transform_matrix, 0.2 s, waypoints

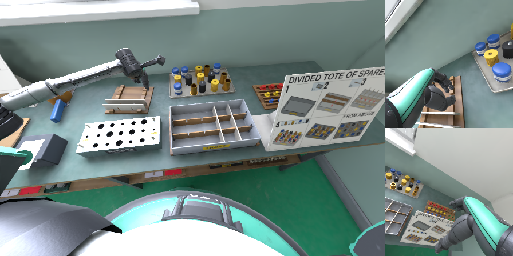R 418 -310 527, 0 0 -100, 100 0 0, 96, tips 15 -12 123, 21 106 124, 4 106 125, -13 107 122, -28 104 102. L 570 304 106, 8 3 -100, -87 -48 -8, 13, tips 15 -33 124, 23 -61 125, 6 -61 125, -10 -40 66, -21 -39 60. Base. Head 8 53. Camera 109 10 521, 52 9 -85, 14 -99 -1
right matrix: -0.002 1.000 0.005 0.418 1.000 0.002 -0.003 -0.310 -0.003 0.005 -1.000 0.527; gripper: 0.096; thumb: 0.015 -0.012 0.123; index: 0.021 0.106 0.124; middle: 0.004 0.106 0.125; ring: -0.013 0.107 0.122; little: -0.028 0.104 0.102
left matrix: 0.482 -0.873 0.077 0.570 -0.876 -0.482 0.027 0.304 0.014 -0.081 -0.997 0.106; gripper: 0.013; thumb: 0.015 -0.033 0.124; index: 0.023 -0.061 0.125; middle: 0.006 -0.061 0.125; ring: -0.010 -0.040 0.066; little: -0.021 -0.039 0.060
base: 0.000 0.000 0.000
head: 0.144 0.930

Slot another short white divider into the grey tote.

right matrix: -0.002 1.000 0.004 0.418 1.000 0.002 -0.003 -0.310 -0.004 0.004 -1.000 0.527
left matrix: 0.385 -0.921 0.054 0.546 -0.923 -0.385 0.021 0.357 0.002 -0.058 -0.998 0.106; thumb: 0.015 -0.032 0.124; little: -0.021 -0.039 0.059
